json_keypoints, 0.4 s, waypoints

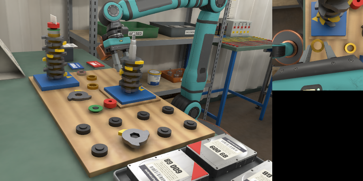R 509 164 947, -18 41 -89, 91 40 0, 43. Camera 833 1107 1255, -35 -86 -38, -93 35 8
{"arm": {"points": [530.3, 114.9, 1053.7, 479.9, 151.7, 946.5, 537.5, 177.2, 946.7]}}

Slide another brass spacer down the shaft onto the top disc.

{"arm": {"points": [549.1, 182.3, 1221.6, 492.3, 202.1, 1114.8, 527.4, 238.0, 1114.6]}}
